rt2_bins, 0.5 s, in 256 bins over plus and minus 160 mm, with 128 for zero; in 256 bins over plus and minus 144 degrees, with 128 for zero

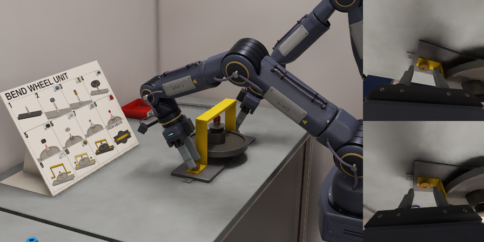R 514 -153 917, 45 11 -89, -24 97 0, 50. L 520 157 907, -46 -12 -88, 25 -97 0, 50. Base. Camera -116 1463 1527, 43 -84 -33, -89 -46 -1

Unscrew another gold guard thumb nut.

0 128 130 115 128 128 128 140 128 128 122 128 128 128 209 128 128 128
